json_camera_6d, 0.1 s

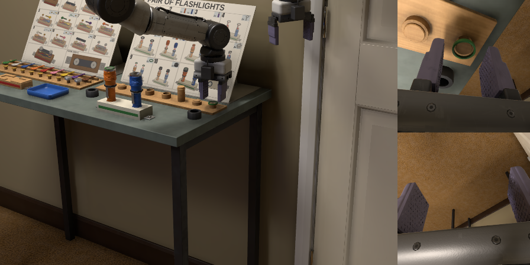R 255 -263 1801, 4 93 37, 94 -17 31, 94. L 40 -107 1850, 1 93 36, 91 14 -39, 43. Base. Camera 609, -1 -93 -36
{"right": {"position": [0.255, -0.263, 1.801], "rotation": [-0.349, -0.331, 0.877, 0.936, -0.168, 0.309], "gripper": 0.094}, "left": {"position": [0.040, -0.107, 1.850], "rotation": [0.418, -0.327, 0.847, 0.908, 0.143, -0.393], "gripper": 0.043}, "base": [0.000, 0.000, 0.000]}

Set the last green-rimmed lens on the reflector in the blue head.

{"right": {"position": [0.255, -0.263, 1.801], "rotation": [-0.349, -0.331, 0.877, 0.936, -0.168, 0.310], "gripper": 0.094}, "left": {"position": [0.040, -0.099, 1.853], "rotation": [0.418, -0.327, 0.848, 0.908, 0.143, -0.393], "gripper": 0.043}, "base": [0.000, 0.000, 0.000]}
